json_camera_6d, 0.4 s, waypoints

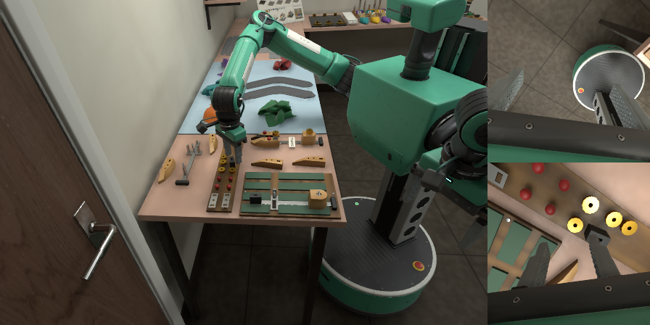R -35 -22 961, 7 78 63, -60 -47 65, 49. L 354 101 526, 7 77 63, -37 -56 74, 110. Base. Camera 1492, -7 -78 -63
{"right": {"position": [-0.035, -0.022, 0.961], "rotation": [-0.794, 0.424, -0.435, -0.603, -0.465, 0.648], "gripper": 0.049}, "left": {"position": [0.354, 0.101, 0.526], "rotation": [-0.925, 0.287, -0.249, -0.373, -0.564, 0.737], "gripper": 0.110}, "base": [0.000, 0.000, 0.000]}

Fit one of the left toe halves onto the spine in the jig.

{"right": {"position": [-0.079, -0.078, 1.036], "rotation": [-0.409, 0.601, -0.687, -0.910, -0.209, 0.358], "gripper": 0.049}, "left": {"position": [0.353, 0.101, 0.526], "rotation": [-0.925, 0.286, -0.249, -0.372, -0.563, 0.738], "gripper": 0.110}, "base": [0.000, 0.000, 0.000]}
